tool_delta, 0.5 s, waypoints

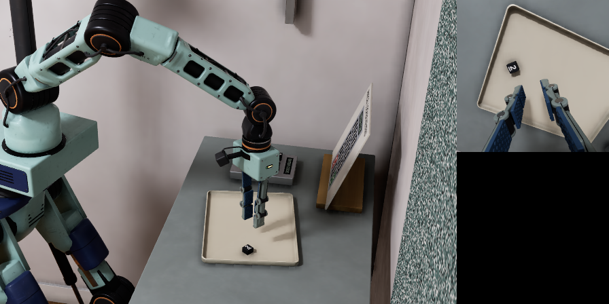R 86 989 1460, 1 100 1, -60 0 80, 30. Base. Camera 1067, 1 49 87, 100 -3 0

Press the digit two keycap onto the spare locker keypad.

R537469523501501487500
